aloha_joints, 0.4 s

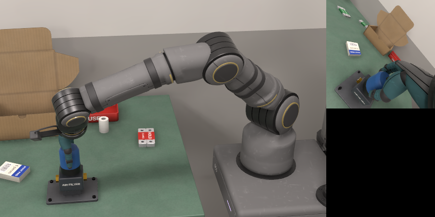R joints -36 41 -30 74 -18 75 103, 546 39 99, -1 1 -100, 8 -100 -1, 37, tips 14 14 105, 21 63 105, 5 64 105. Torso joints 562. Base. Camera 461 1104 808, -11 -87 -48, -99 12 1
[-0.633, 0.712, -0.525, 1.295, -0.310, 1.309, 1.790, 0.46, 0.014, 0.014, 0.105, 0.021, 0.063, 0.105, 0.005, 0.064, 0.105, 0.562, 0.000, 0.000, 0.000]

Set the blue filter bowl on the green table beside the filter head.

[-0.568, 0.347, -0.420, 1.794, -0.507, 0.608, 1.114, 0.28, 0.017, 0.052, 0.089, 0.018, 0.043, 0.099, 0.005, 0.043, 0.097, 0.562, 0.000, 0.000, 0.000]
